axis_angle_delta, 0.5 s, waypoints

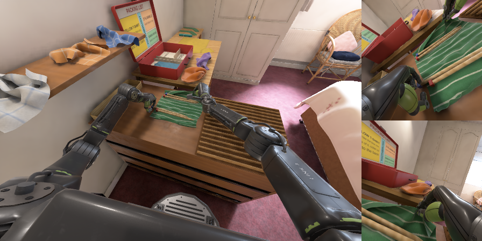R 753 58 753, 58 41 -70, 79 -8 60, 0, tips 14 42 125, 21 51 126, 4 49 126, -12 47 122, -27 49 109. L 584 300 712, 1 -6 -100, -99 11 -2, 12, tips 17 -28 106, 18 -66 108, 6 -43 74, -10 -40 66, -21 -39 59. Base. Head 12 50. Camera 98 18 1234, 63 13 -77, 21 -98 0

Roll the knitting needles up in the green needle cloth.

right position: 0.0 0.0 0.0; thumb: 0.3 1.9 -0.8; index: 0.0 -1.1 -0.5; middle: 0.1 -0.6 -0.3; ring: 0.0 0.0 0.0; little: 0.0 0.0 0.0
left position: 1.5 -0.3 -0.4; rotation: -0.02 -0.09 -1.00 2.4; gripper: 1.1; thumb: 0.0 -0.1 0.0; index: 0.0 0.1 0.0; middle: 0.0 0.0 0.0; ring: 0.0 0.0 0.0; little: 0.0 0.0 0.0
base: 0.0 0.0 0.0
head: -0.1 0.0
